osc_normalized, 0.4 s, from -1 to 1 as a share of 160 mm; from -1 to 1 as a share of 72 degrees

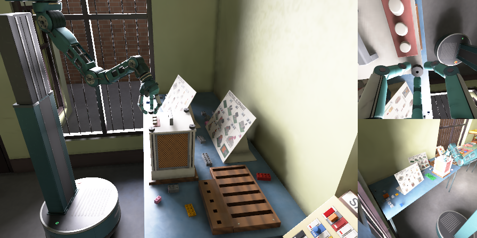R 578 -190 1058, 0 0 -100, -87 50 0, 34, tips 0 -25 152, 22 13 153, -22 13 153. Base. Camera 741 -1306 1565, -2 90 -44, 100 2 -1

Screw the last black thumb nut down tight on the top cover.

[-0.001, -0.005, -0.002, -0.001, -0.001, -0.004, 0.66, 0.000, 0.021, 0.006, -0.032, -0.016, 0.000, 0.032, -0.016, 0.000, 0.000, 0.000, 0.000]
